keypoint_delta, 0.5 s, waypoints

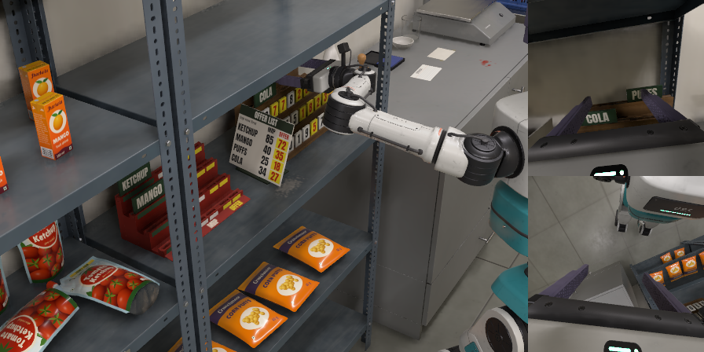R 713 694 1754, 0 100 0, -93 0 -37, 128. L 33 838 1903, -82 9 57, 57 -1 82, 116. Base. Camera 1040, -1 53 85, 100 3 0

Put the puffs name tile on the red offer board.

R500500500500500500500500500 L515517585501501501500501502 B500500500
